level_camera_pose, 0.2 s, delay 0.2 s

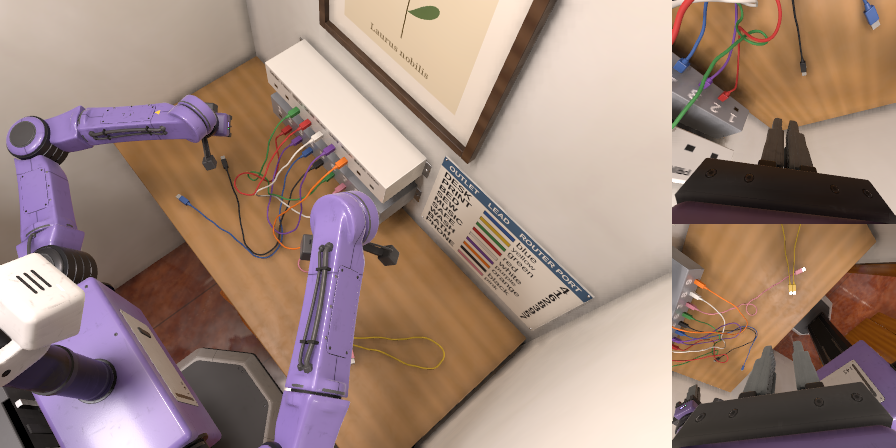R -17 816 275, -17 99 0, -1 0 -100, 27. L -271 993 692, 4 86 50, -100 1 7, 9. Base. Camera 1220, 1 91 40, 100 -1 0
R496704319483599500499500400027 L432748423504586550400501507009 B500500500

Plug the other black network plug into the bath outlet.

L423771428497587550400500495009
